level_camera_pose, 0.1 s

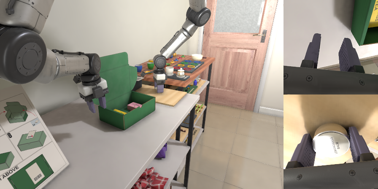R 102 427 1154, 0 100 0, -17 0 99, 60. L -177 325 690, 8 99 10, 78 -12 61, 35. Base. Camera 457, 0 37 93, 100 1 0
R525607539500600500483500599060 L456581422508599510578488561035 B500500500

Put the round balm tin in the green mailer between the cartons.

R525604538500600500483500599057 L456581423508599510581487558035
